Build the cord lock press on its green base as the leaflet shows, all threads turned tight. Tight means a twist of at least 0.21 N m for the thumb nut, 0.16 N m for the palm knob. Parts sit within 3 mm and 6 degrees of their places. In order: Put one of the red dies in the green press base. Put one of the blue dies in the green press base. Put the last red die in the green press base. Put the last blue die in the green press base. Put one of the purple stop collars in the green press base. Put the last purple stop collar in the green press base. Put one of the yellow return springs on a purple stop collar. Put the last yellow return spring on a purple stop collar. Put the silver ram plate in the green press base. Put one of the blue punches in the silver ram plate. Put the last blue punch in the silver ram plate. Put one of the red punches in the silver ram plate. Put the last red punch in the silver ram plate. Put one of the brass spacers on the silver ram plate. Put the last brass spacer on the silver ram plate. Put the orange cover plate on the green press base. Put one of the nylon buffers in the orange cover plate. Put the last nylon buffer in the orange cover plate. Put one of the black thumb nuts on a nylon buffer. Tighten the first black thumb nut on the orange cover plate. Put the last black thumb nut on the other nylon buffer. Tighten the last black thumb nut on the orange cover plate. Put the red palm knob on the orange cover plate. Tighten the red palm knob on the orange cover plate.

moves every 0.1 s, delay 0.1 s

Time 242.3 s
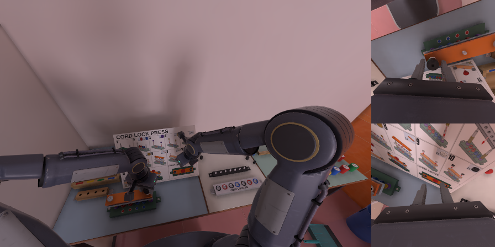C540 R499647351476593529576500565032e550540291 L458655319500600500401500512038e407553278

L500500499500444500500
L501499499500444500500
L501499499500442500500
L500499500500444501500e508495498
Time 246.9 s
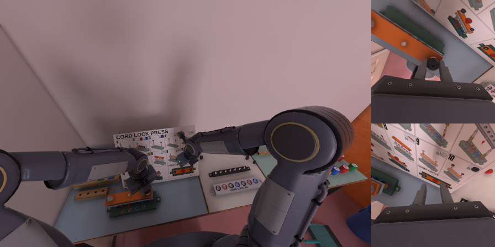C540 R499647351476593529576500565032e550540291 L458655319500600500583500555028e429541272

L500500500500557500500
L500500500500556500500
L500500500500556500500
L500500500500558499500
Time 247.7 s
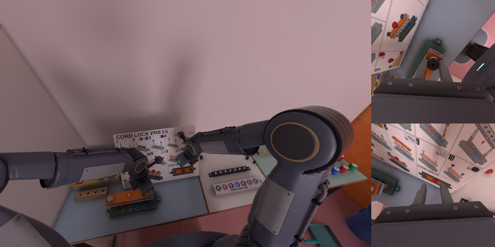C540 R499647351476593529576500565032e550540291 L458655319500600500551500414028e421545274

L500500499500557500500
L500499499500558500500
L500499499500557500500e486509506
L500499499500556500500
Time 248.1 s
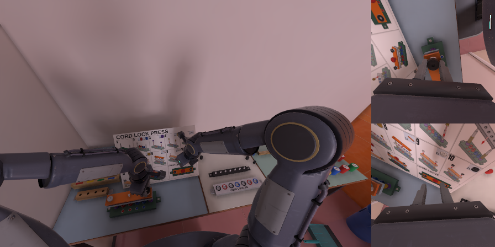C540 R499647351476593529576500565032e550540291 L458655319500600500473500404028e417547275

L500499499500557500500
L500499499500558500500
L500499499500558500500
L500499499500556500500
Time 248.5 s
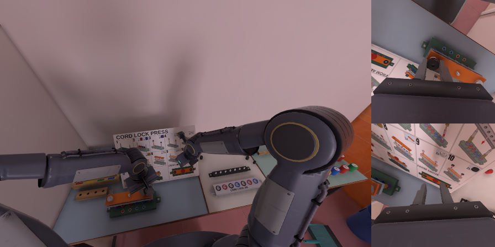C540 R499647351476593529576500565032e550540291 L458656319500600500411500454028e411550277

L500499499500556500500
L500499499500555500500
L500499499500547500500
L500499499500536500510
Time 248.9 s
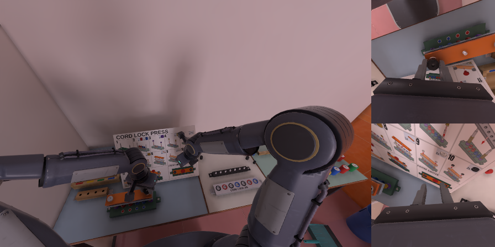C540 R499647351476593529576500565032e550540291 L458656319500600500404500529028e406554279

L500499499500521500500
hold
hold
hold
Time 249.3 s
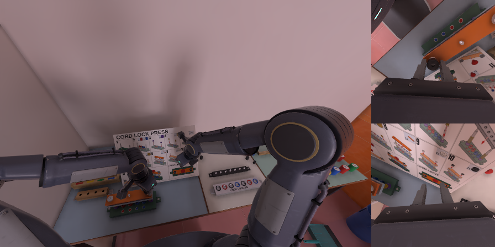C540 R499647351476593529576500565032e550540291 L458656319500600500415500552038e404556280

hold
L501500499500498500500
L501499499500488500500
L500499499500475500500
L500499500500460500500
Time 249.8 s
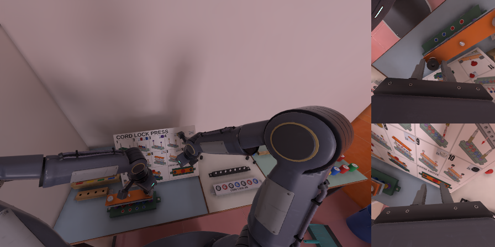C540 R499647351476593529576500565032e550540291 L458656319500600500411500546038e405556280

L500500499500449500500
L501499499500444500500
L501499499500444500500
L500499499500443501500
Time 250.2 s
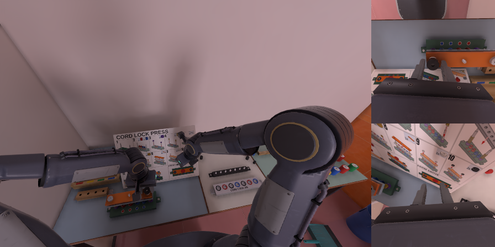C540 R499647351476593529576500565032e550540291 L458656319500600500402500482038e409552278

L500500499500444501500
L500500499500443500500
L500499499500444500500
L500499499500444500500
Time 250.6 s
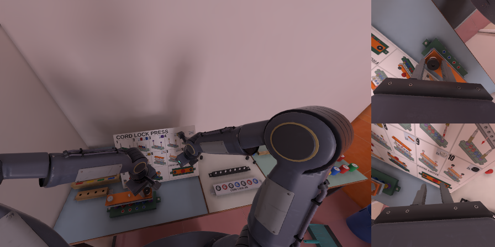C540 R499647351476593529576500565032e550540291 L458656319500600500445500416038e414548276

L501499500500443500500
L500500499500443500500
L500499499500442500500
L501499499500443500500e508497498
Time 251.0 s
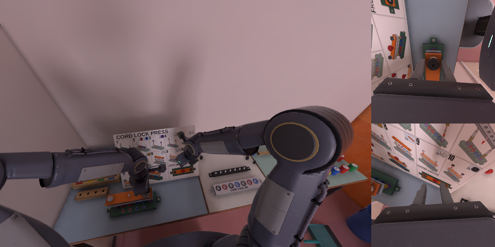C540 R499647351476593529576500565032e550540291 L458656319500600500522500402038e419546275

L501499499500443500500
L500500499500444500500
L500500499500444500500
L500499499500443500500
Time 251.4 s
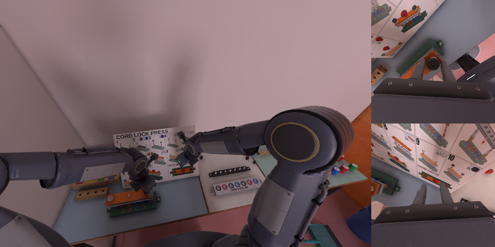C540 R499647351476593529576500565032e550540291 L458655319500600500586500449038e422544273

L500499499500442500500
L500499499500444500500
L500500499500444500500
L500499500500444500500
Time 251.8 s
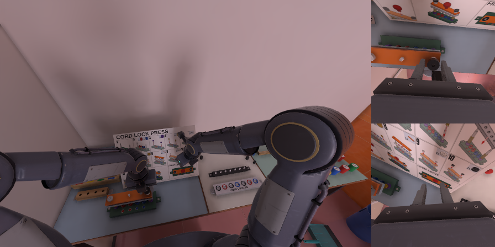C540 R499647351476593529576500565032e550540291 L458655319500600500596500527038e427542272

L501499499500444500500
L501499499500443500500
L500500499500442500500
L500500499500443500500
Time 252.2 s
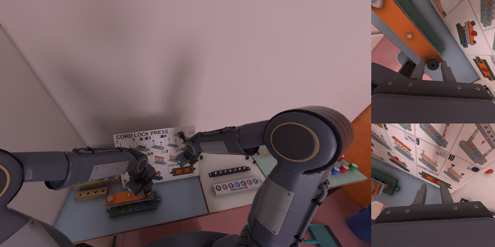C540 R499647351476593529576500565032e550540291 L458655319500600500548500588038e432541271

L500500499500443500500
L500499499500443500500
L500499499500445500500
L500499499500454500500
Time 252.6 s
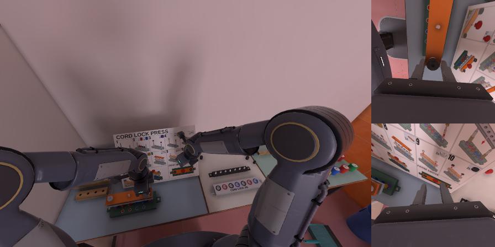C540 R498647351476593529576500565032e550540291 L458655319500600500469500595038e437539270

L500500499500465500462e506499500
L500500499500480500500
L501501499
hold
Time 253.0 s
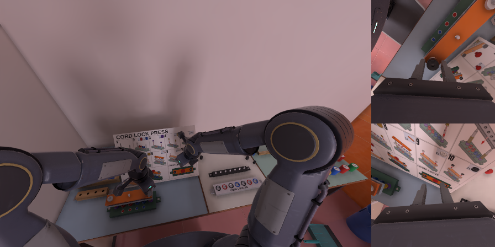C540 R498647351476593529576500565032e550540291 L458655319500600500426500567034e440539270

hold
hold
hold
L500500500500512500500
L500500500501526500500
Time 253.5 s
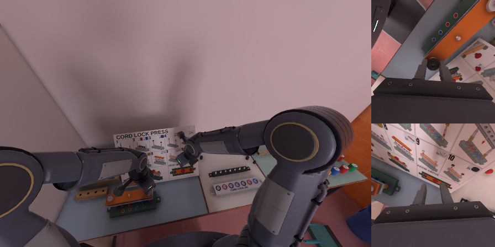C540 R499647351476593529576500565032e550540291 L458656319500600500426501567029e440539270

L500500500501541500500
L500500500500551500500
L500500500501556500500
L500500500501557500500
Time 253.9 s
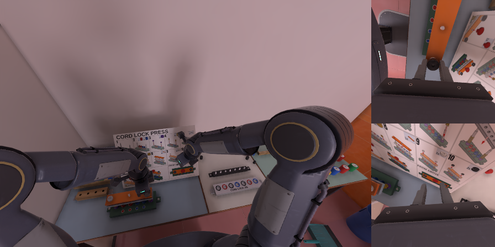C540 R498647351476593529576500565032e550540291 L458656319500600500476500597029e437540271

L500500499501558500500
L501500499501556500500
L501500499500556500500
L501500499500556500500
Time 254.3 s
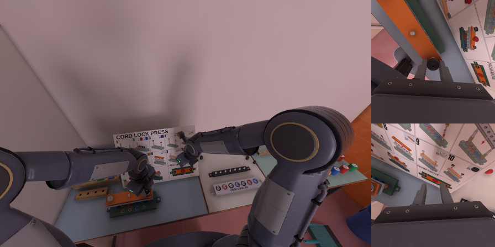C540 R499647351476593529576500565032e550540291 L458656319500600500554500584029e432541271

L500500499500556500500
L500500499500555500500
L500500499500556500500
L500500499500557500500
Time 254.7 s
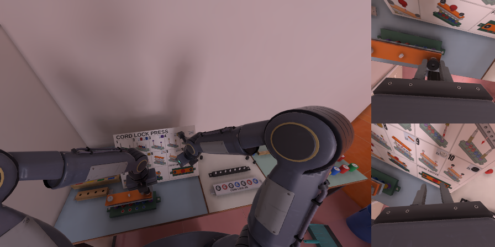C540 R498647351476593529576500565032e550540291 L458656319500600500598500520029e427542273

L500500499500557500500
L500500499500555500500
L500500499500556500500
L500500499500556500500
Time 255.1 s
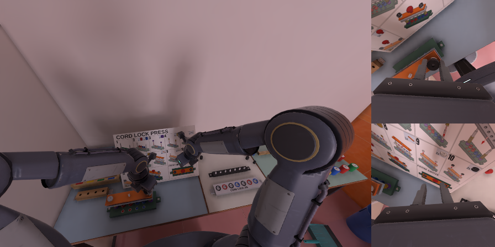C540 R498647351476593529576500565032e550540291 L458656319500600500582500443029e423544274

L500500499500557500500e486507505
L500500499500557500500
L500500499500556500500
L500500499500557500500
